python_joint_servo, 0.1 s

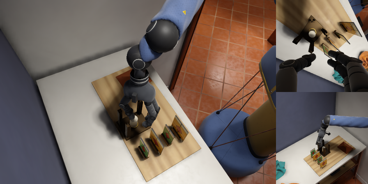R joints 119 -2 -115 74 -52 41 18, 818 281 213, -6 29 -95, -93 32 16, 36, tips 0 -30 176, 15 28 178, -15 29 178. Torso joints 599. Base. Camera 849 629 960, -3 -52 -85, -100 -3 5
arm.servo_j([2.081, -0.036, -2.014, 1.299, -0.908, 0.712, 0.315])
arm.gripper.move(0.036)
arm.move_thumb(0.000, -0.030, 0.176)
arm.move_index(0.015, 0.028, 0.178)
arm.move_middle(-0.015, 0.029, 0.178)
torso.move(0.599)
base.move(0.000, 0.000, 0.000)

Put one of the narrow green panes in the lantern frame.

arm.servo_j([2.062, -0.030, -2.002, 1.300, -0.842, 0.729, 0.203])
arm.gripper.move(0.037)
arm.move_thumb(0.000, -0.031, 0.176)
